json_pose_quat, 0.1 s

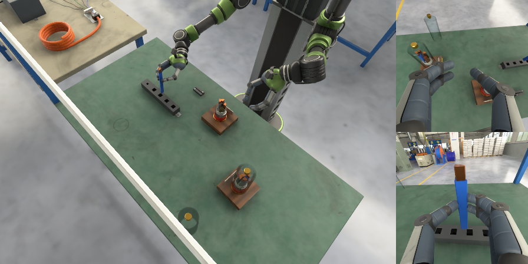R 608 -214 163, 98 9 -20, 10 -99 3, 10, tips 0 -13 143, 12 13 145, -12 14 146. L 515 212 304, 76 -16 -63, -23 -97 -3, 29, tips 0 24 146, 12 -22 146, -12 -23 146. Base. Camera 1062 469 1039, -37 -35 -86, -72 69 3
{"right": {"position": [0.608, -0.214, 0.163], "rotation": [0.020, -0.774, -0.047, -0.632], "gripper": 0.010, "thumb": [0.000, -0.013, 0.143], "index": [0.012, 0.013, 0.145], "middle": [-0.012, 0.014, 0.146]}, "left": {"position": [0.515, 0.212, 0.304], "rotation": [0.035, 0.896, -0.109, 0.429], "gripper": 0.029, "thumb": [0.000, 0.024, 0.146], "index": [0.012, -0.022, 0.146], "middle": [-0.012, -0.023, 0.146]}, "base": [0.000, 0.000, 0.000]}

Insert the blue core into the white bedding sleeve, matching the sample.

{"right": {"position": [0.602, -0.185, 0.176], "rotation": [0.072, -0.760, -0.144, -0.629], "gripper": 0.000, "thumb": [0.000, 0.014, 0.128], "index": [0.012, -0.010, 0.134], "middle": [-0.012, -0.012, 0.134]}, "left": {"position": [0.523, 0.149, 0.296], "rotation": [0.077, 0.872, -0.218, 0.431], "index": [0.012, -0.023, 0.146]}}
